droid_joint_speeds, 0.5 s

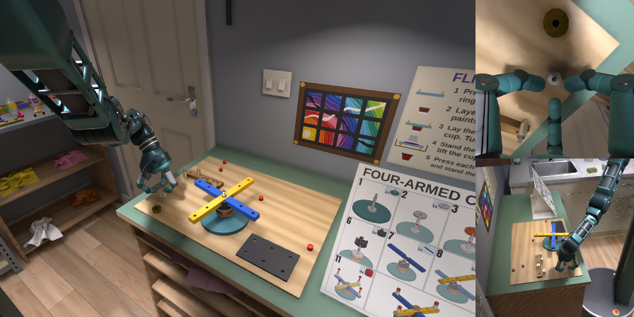R joints -64 31 45 -30 -101 -49, 308 339 35, 0 0 -100, -41 91 0, 27, tips 0 -22 137, 19 11 136, -19 11 136. Torso joints 827. Base. Camera 115 -361 547, 51 70 -50, 80 -59 -1

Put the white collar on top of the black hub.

[0.00, 0.13, -0.44, 0.02, 0.27, 0.15, 0.82, 0.000, 0.000, 0.000, 0.000, 0.000, 0.000, 0.000, 0.000, 0.000, 0.000, 0.000, 0.000, 0.000]
